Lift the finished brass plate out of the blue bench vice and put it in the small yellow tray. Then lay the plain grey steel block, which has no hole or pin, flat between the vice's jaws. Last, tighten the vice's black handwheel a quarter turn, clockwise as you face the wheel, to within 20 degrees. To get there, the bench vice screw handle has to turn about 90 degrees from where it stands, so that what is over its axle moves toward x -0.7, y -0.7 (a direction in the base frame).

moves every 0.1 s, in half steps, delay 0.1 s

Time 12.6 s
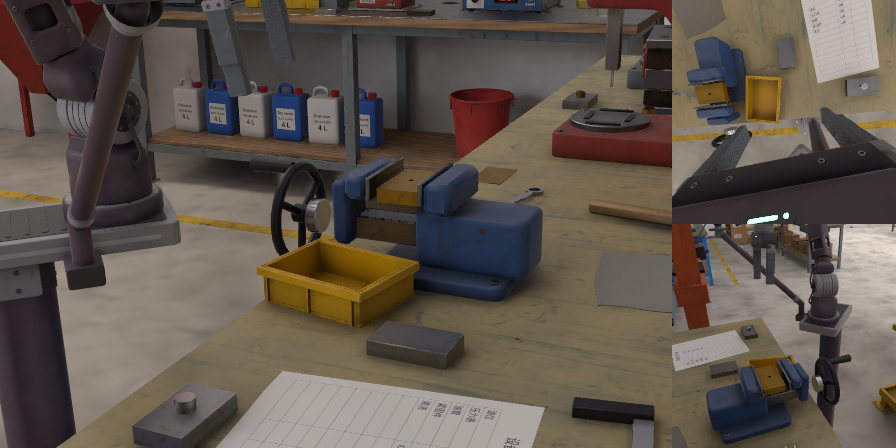C519 R478555530516598507464513408110e404493522

hold
R506504508
R516512523497502499500
R533520547
R548526569495504498500
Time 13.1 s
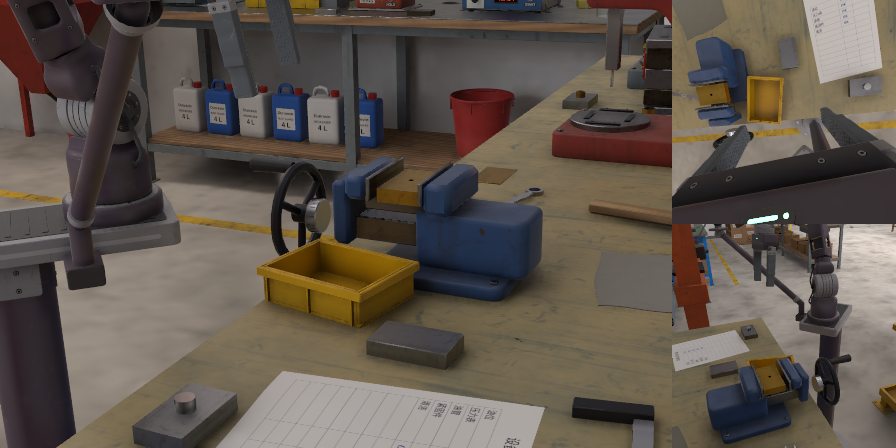C519 R480557533517598506463512408110e406492524

R559530584495504498500
R563530593495504498500
R565530597495504498500
R565530597494504496500
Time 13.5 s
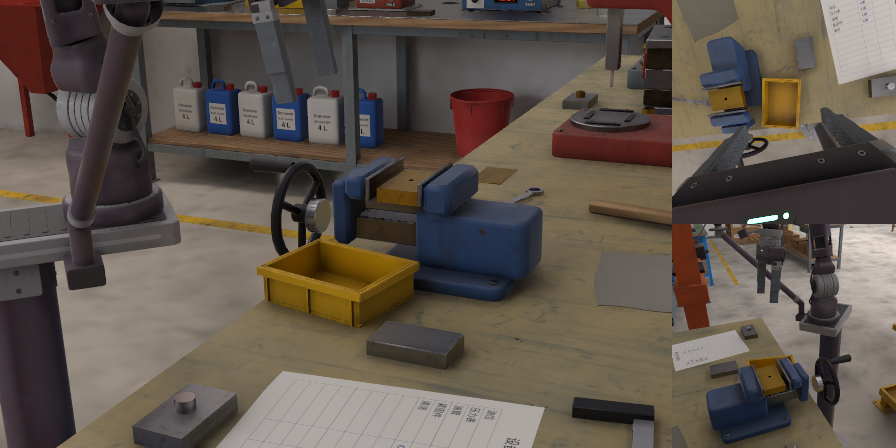C519 R491563550517599501461508408110e417486536

R566532594494504496500
R566534594494504496500
R567538591495504498500
R565546588495504498500
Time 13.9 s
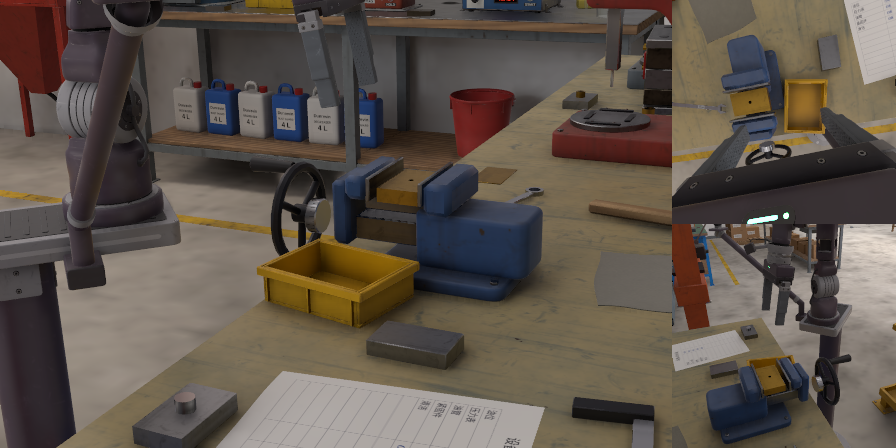C519 R502568566518598496458504409110e432484559

R563556578497506497500
R558566565496504495500
R545566544497504497500
R530556524497502497500
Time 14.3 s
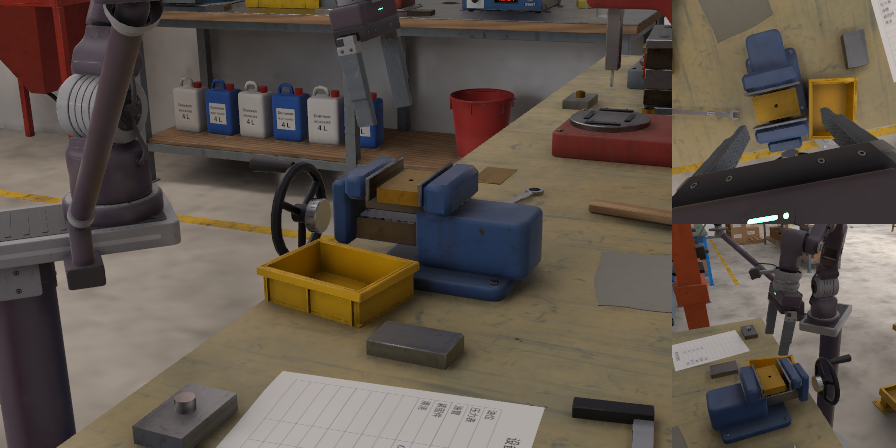C519 R516581582519598491455500411110e445490581

R516536508
hold
hold
hold
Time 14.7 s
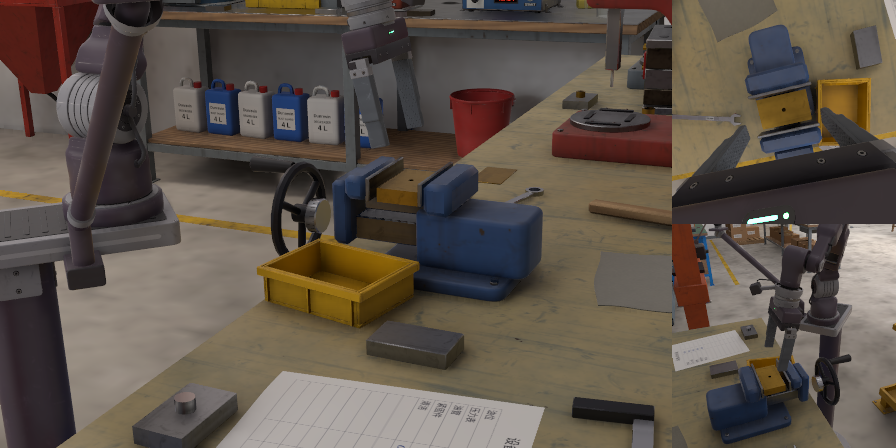C519 R519587584520597489454500411110e450494588

hold
R505518496
R510536493
R514554492
R514562492
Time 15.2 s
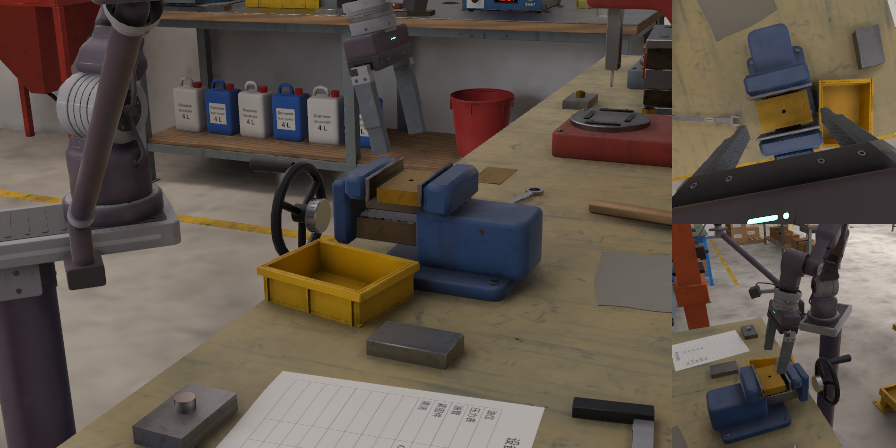C519 R519589584520597490454500411110e452495589

R512558493
R510546493
R507536497
R506530498e517516515
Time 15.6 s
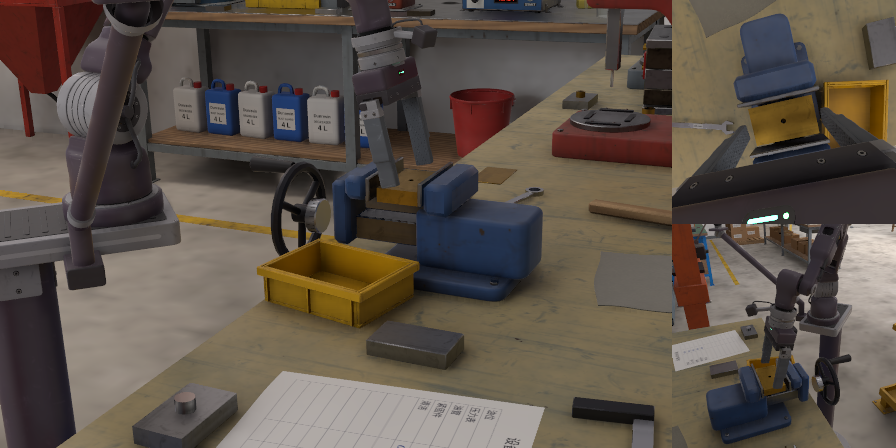C519 R522601582520597490455500411110e459500592

R504518498
hold
hold
R500500500500500500476
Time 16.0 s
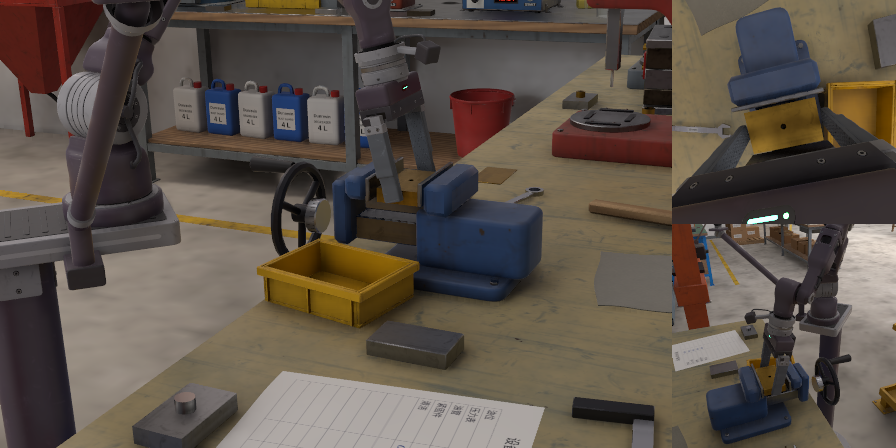C519 R523606582520597490454500411110e462502594

hold
hold
hold
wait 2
R500486500
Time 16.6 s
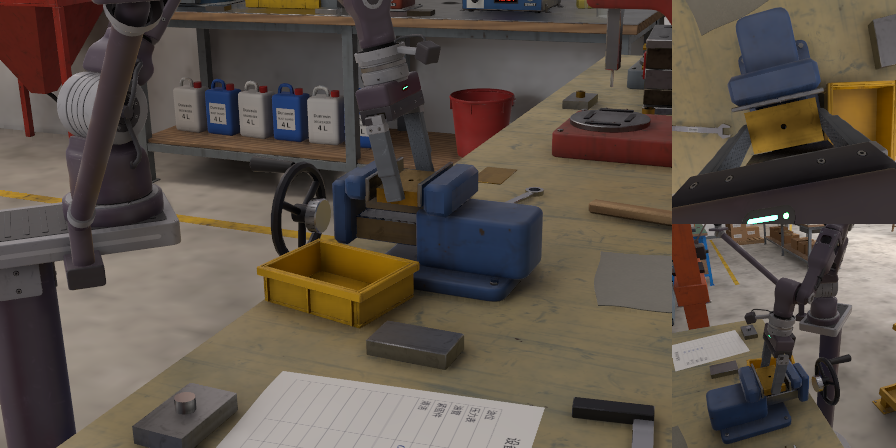C519 R523606582520597490454500411100e462502594

R500470500
R502448499500502500500
R502436499500506500500
R497432497500518500500
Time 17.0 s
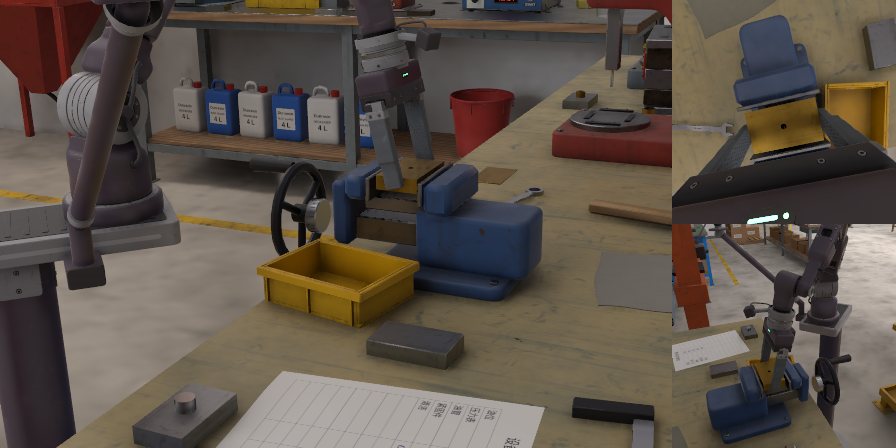C519 R523601582520598489454500411100e460500592

R492438492499530498500
R487448484501538497500
R480456478499542498500
R476462473500542500500e479492502
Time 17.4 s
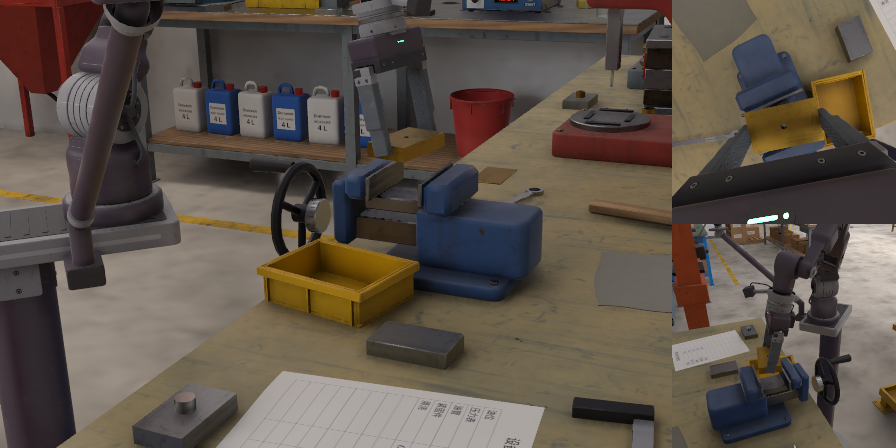C519 R521589579517597486436500423100e454497590

R472470469500540500500
R467480464500540500500
R465486463500540500500
R465492463500542500500
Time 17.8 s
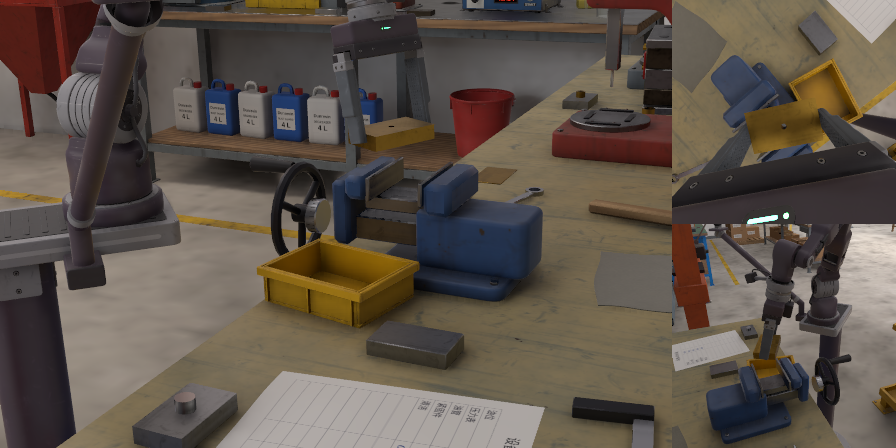C519 R515584573513597482417500444100e450495590

R465498463500540500500
R465504463498540501500
R465508463498540501500
R466512465498542501500e502508514
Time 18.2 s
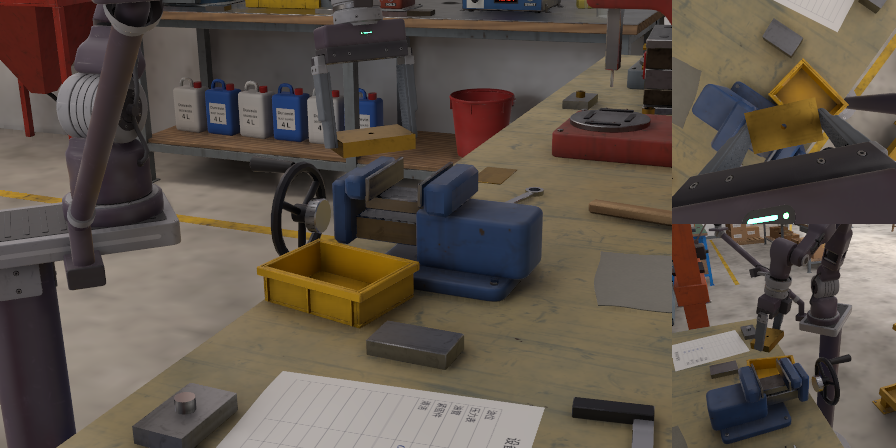C519 R508585565507597479405500470100e448494589

R466516466500540500500
R470520469500540500500
R471524471500540500500
R473528472498542501500
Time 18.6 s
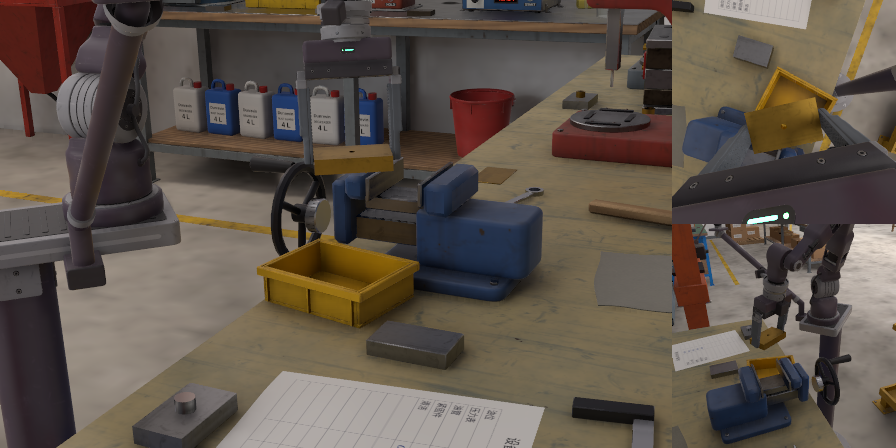C519 R502589560502598478400500494100e449495591

R475530476498540501500
R478534479498540501500
R480536484500540500500
R486538487500542500500
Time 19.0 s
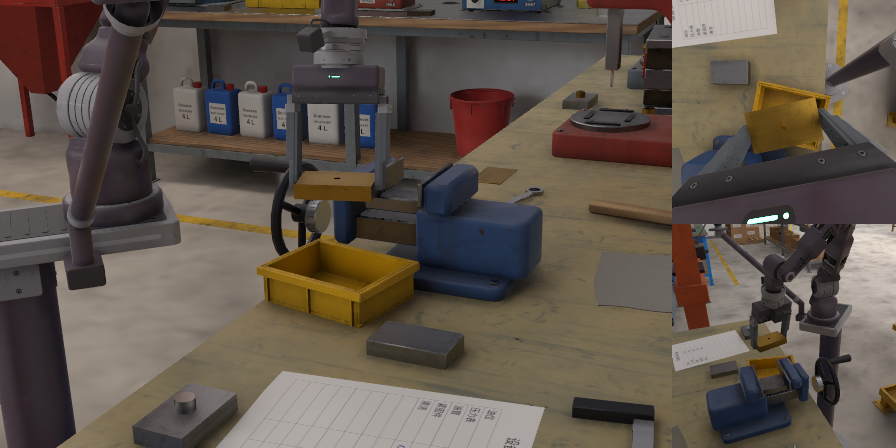C519 R497598554494597478403500526100e454499594

R486540488500540500500e545534518
R490540491500538500500e545538518
R493538494500536500500e540534513
R496528500498528501500e531526506
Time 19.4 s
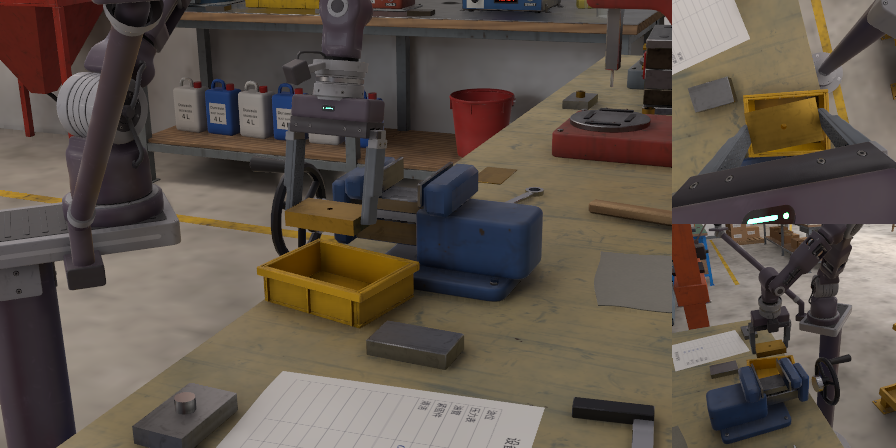C519 R494607552489598481414500552100e463505597

R498518501498520501500
hold
hold
R500494500500500500500
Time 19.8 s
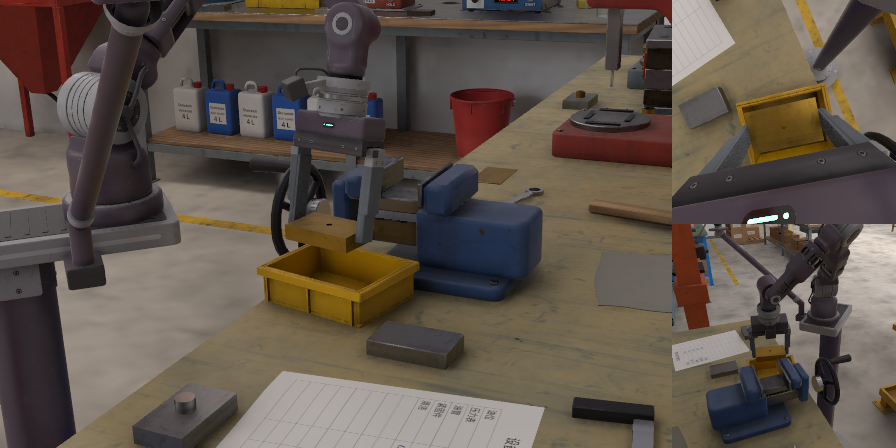C519 R494611552486597482421500562100e468509599

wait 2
R500510500
R501528502
R498550501
R500560500
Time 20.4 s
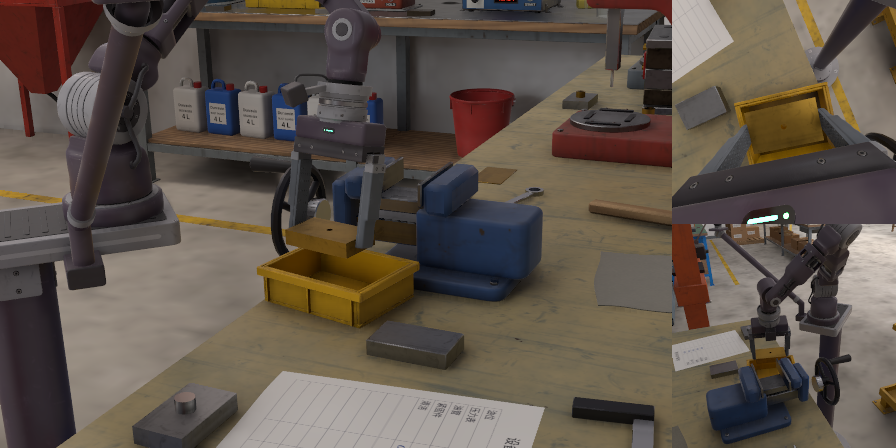C519 R494614552486597482421500562100e470511599

R500558500
R501548502
R499534503
R500524500
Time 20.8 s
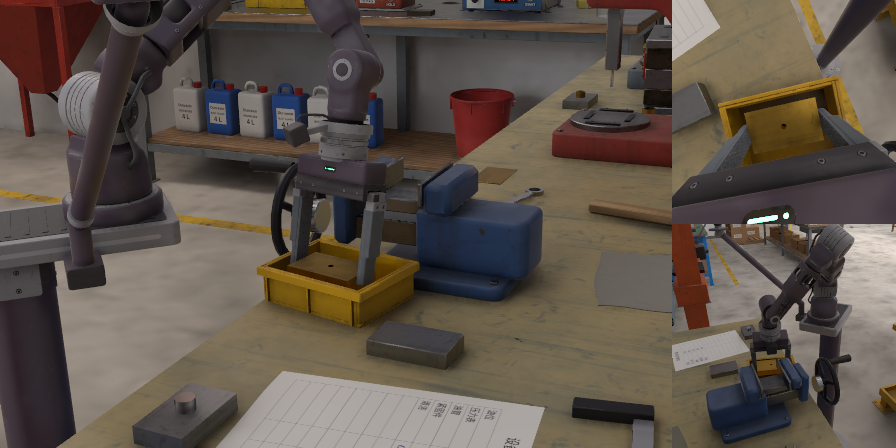C519 R494625552486597482421500562100e477518599

R500518500e514520503
R500516500
R500508500
R500504500500500500510
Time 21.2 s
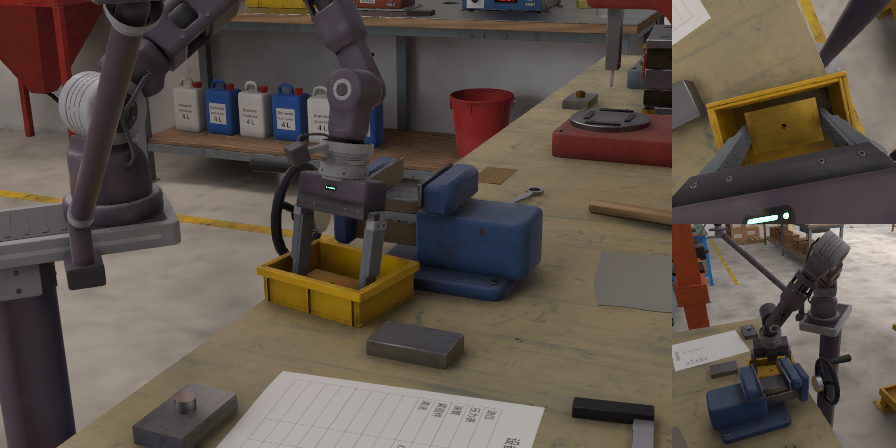C519 R494632552486597482422500562100e481522599

R500504500500500500507
hold
hold
hold
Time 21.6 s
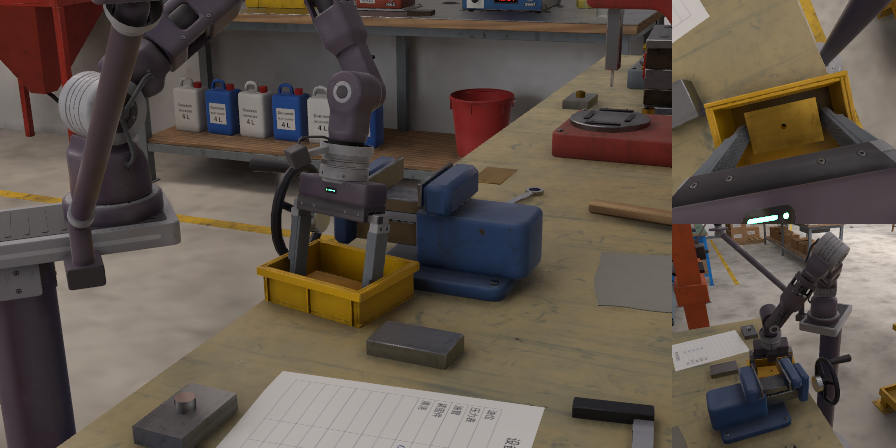C519 R494633552486597482421500562110e481522599

hold
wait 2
R500482500
R500462500500500500503
R500438500
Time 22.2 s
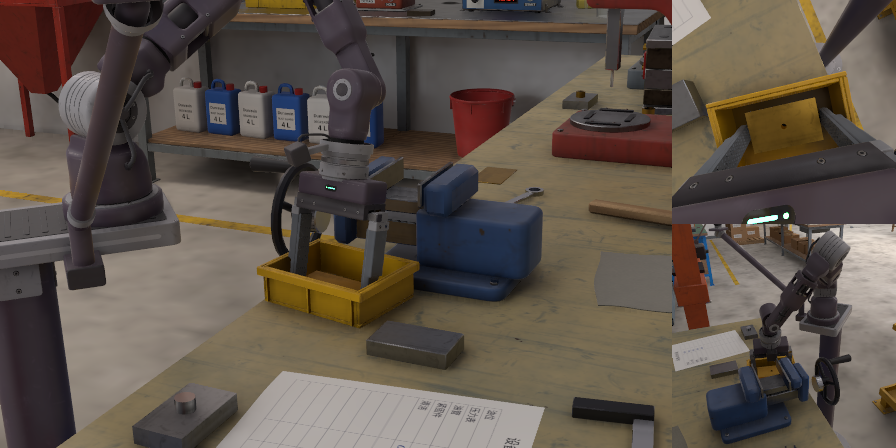C519 R494632552486597482421500562107e481521599

R503424497500498500500
R520418476497494503500
R543424454495490504500e495480478
R562442431493488505500e525500468
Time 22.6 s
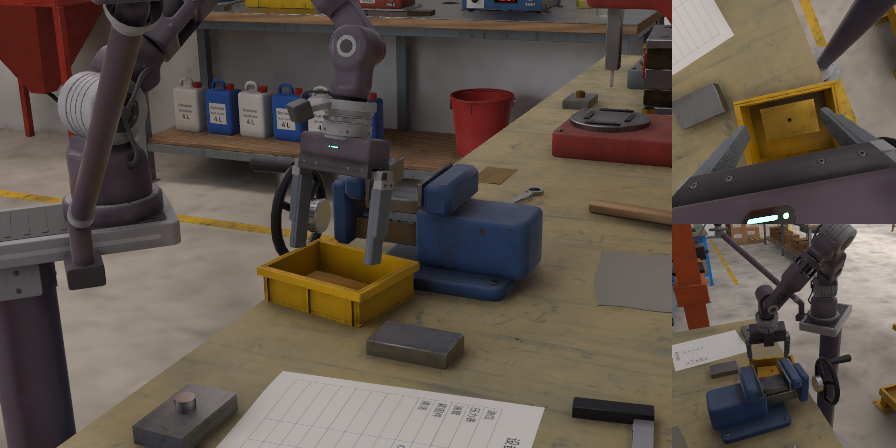C519 R496616549486597481420500560110e473513598

R572460420493488503500e545514457
R576480412493488503500e559526449
R578494411494488502500e564534445
R569512412494488502500
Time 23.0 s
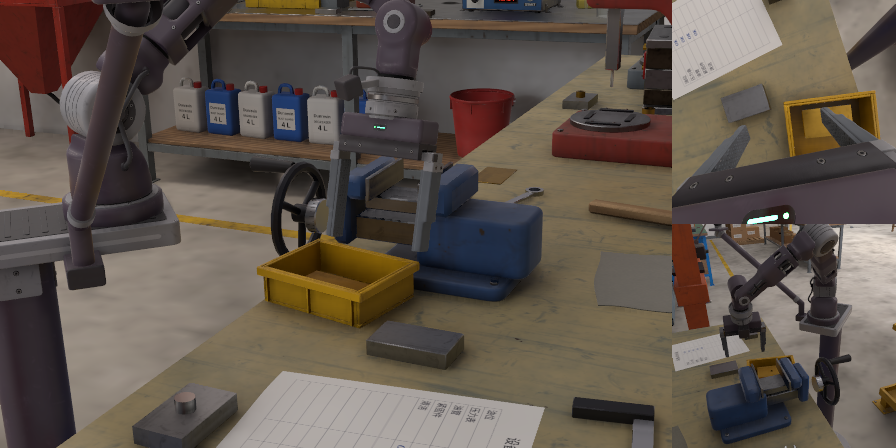C519 R510609534485596476415500553110e481514590

R561524418494488502500
R539534438494490500500
R520534461496492500500
R507524482
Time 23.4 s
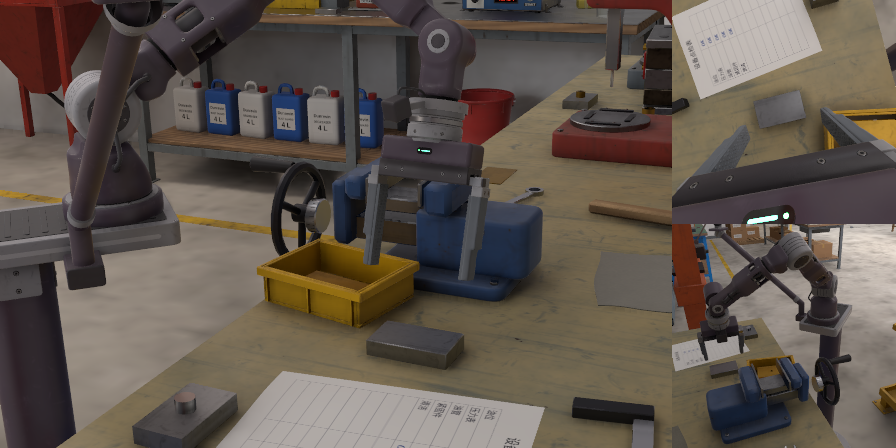C519 R520613520485595472412499547110e492522579

hold
hold
hold
R498516496
R497536493
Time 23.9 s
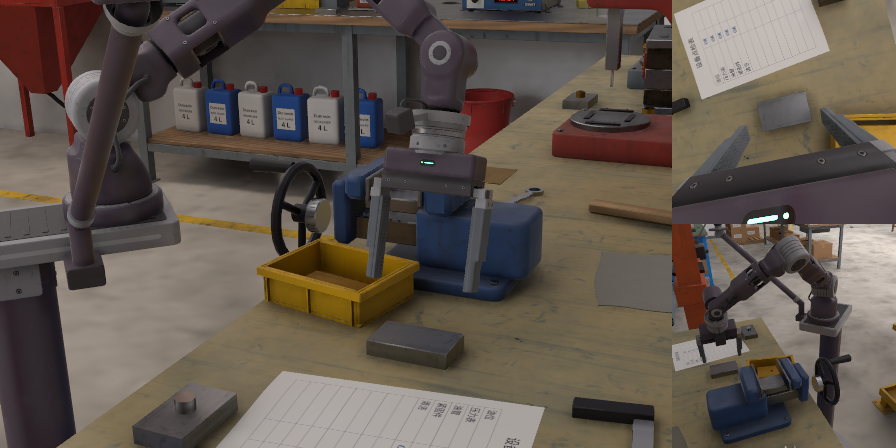C519 R521615518485595472411500546110e494524578

R494554485
R493560483
R493554483
R493544488e517530493
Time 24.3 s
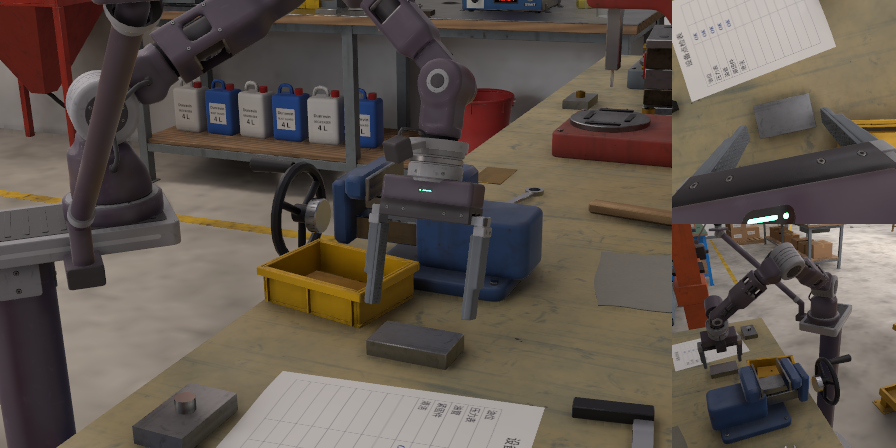C519 R520625516485595472411500546110e497529576

R493536490
R496528491
R498518494
hold
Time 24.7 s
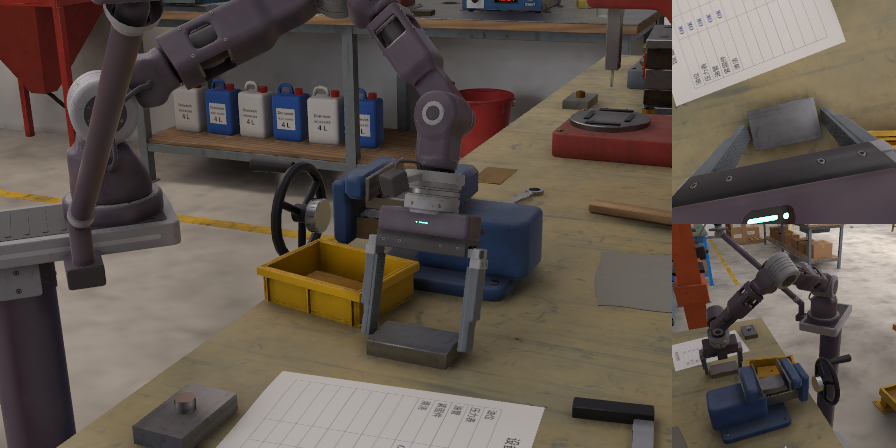C519 R519632514485595472411500546110e500534574

hold
R500498500500500500476
hold
hold
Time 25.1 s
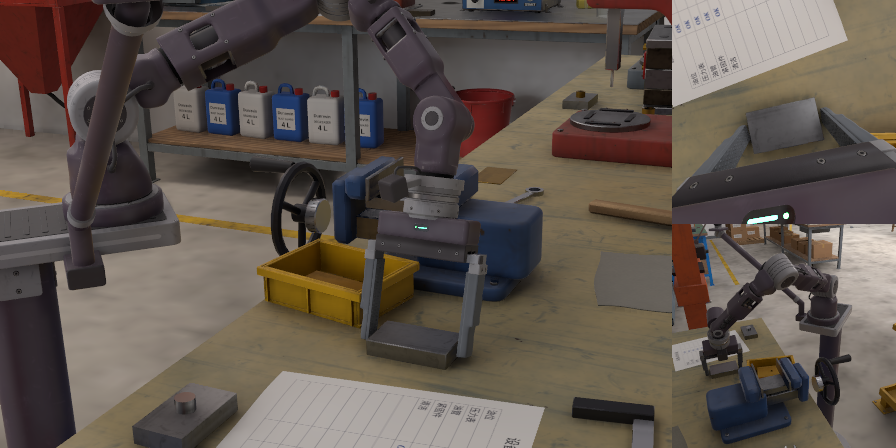C519 R519633513485595472411500546110e500535574

hold
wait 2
R500486500
R502470499500496500500
R503448501500486500500
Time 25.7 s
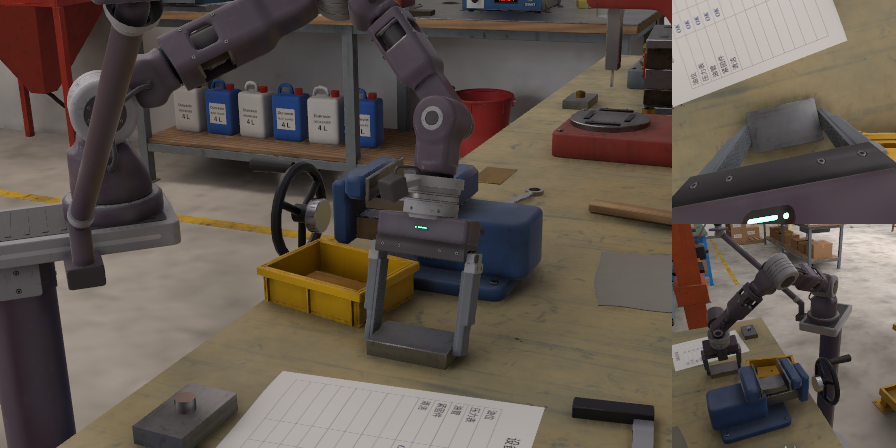C519 R519633514485595472411500546100e500534574

R502436506500476500500
R502420514500466500500
R505416522498462501500
R504414531498460501500e447436529
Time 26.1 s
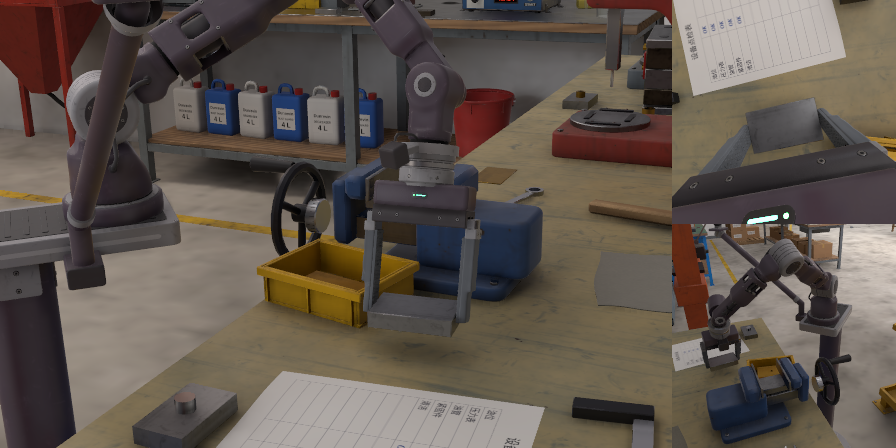C519 R519622515490595470405500532100e494524575

R505422537500460500500
R504428546500460500500
R505432552500460500500
R503438559500460500500
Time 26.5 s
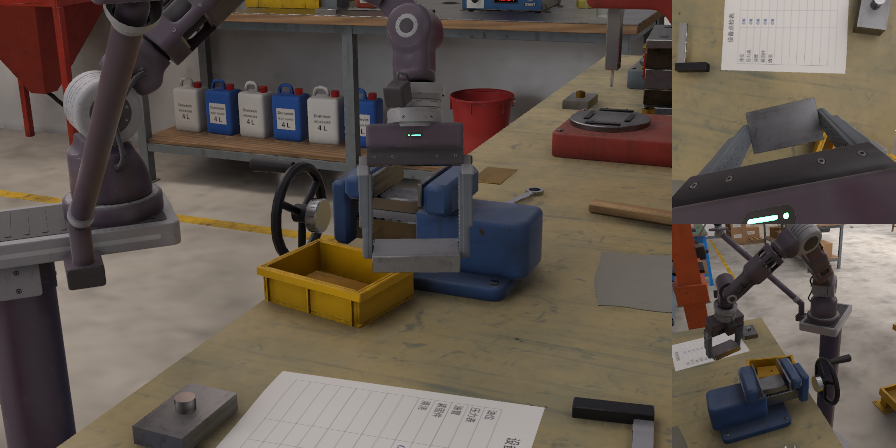C519 R520606522499595468400500504100e483512580

R503442564500460500500
R503450568500460500500
R504454572500460500500
R504458576500458500500e442472518
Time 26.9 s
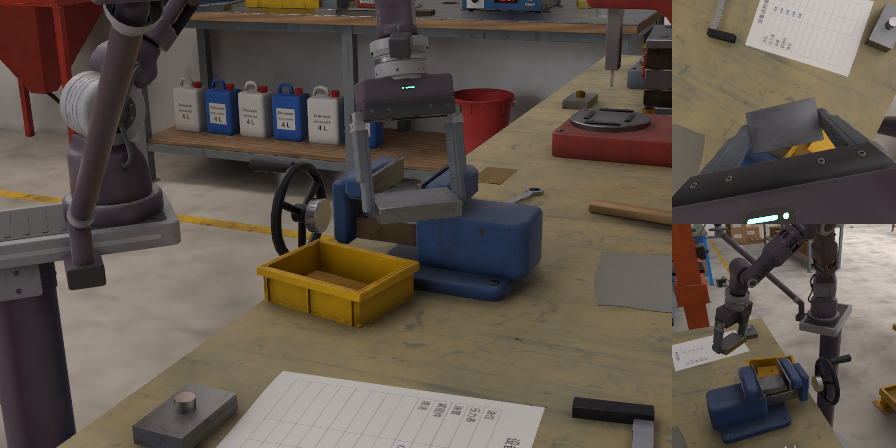C519 R520595534507595469403500477100e470502584

R507460578500460500500
R506466580500460500500
R504470581500460500500
R503476584500458500500
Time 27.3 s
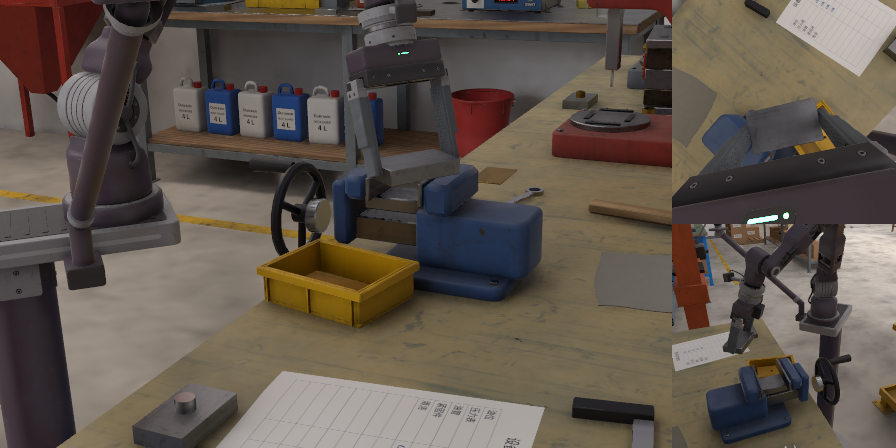C519 R521589547514595472411500454100e459497587

R503480585502460499500
R503486585502460499500
R504490587502460499500
R503502584500460500500
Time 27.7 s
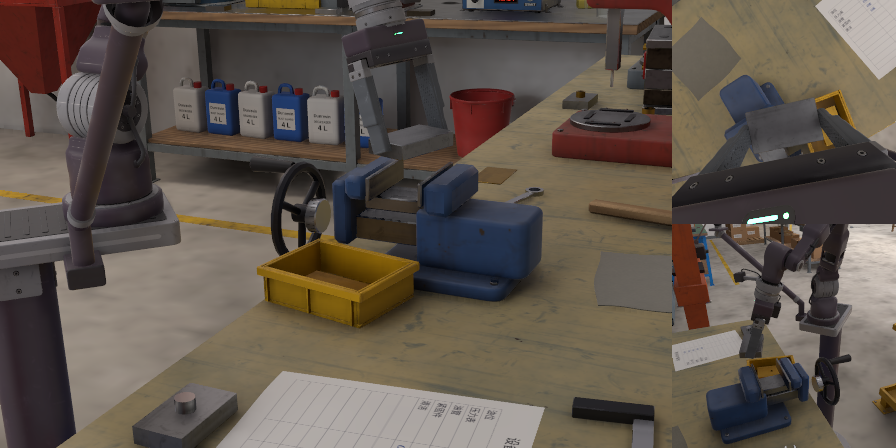C519 R522585566523595478430500428100e451494588

R502510573500464500500e491506519
R500518552500472500500e497508519
R500520530499480498500e502506510
hold
